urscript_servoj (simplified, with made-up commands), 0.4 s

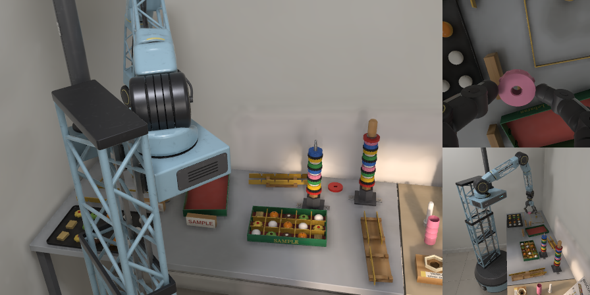R joints -66 63 10 104 -25 17 66, 221 587 937, -4 -2 -100, 88 48 -4, 44, tips 0 -34 175, 30 98 175, 0 33 178, -30 95 177. Torso joints 819. Base. Camera -409 -1048 2009, 44 74 -51, 84 -54 -6
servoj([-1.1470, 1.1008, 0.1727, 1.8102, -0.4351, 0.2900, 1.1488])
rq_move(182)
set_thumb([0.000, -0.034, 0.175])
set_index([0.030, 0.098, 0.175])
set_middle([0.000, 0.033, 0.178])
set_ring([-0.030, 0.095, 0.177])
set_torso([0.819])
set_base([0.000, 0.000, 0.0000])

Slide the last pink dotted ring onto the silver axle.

servoj([-0.9678, 1.0337, 0.2174, 1.9127, -0.6083, 0.2988, 0.8773])
rq_move(206)
set_thumb([0.000, -0.027, 0.174])
set_middle([0.000, 0.021, 0.175])
set_ring([-0.030, 0.094, 0.177])
